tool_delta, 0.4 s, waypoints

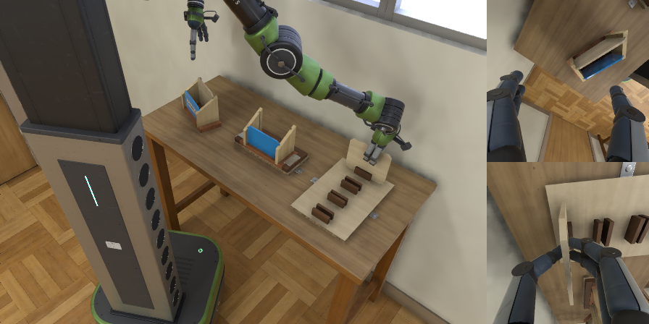R 404 868 927, -11 99 6, -68 -3 -73, 0, tips 0 -10 143, 12 7 144, -12 7 146. L -180 714 1394, 0 100 0, -19 0 -98, 126, tips 0 75 145, 12 -74 147, -12 -74 147. Base. Camera 968, -1 69 73, 100 1 0

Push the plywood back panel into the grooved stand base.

R496501468500500500500t500518490i500487494m500481490 L500501500500500500500 B500500500
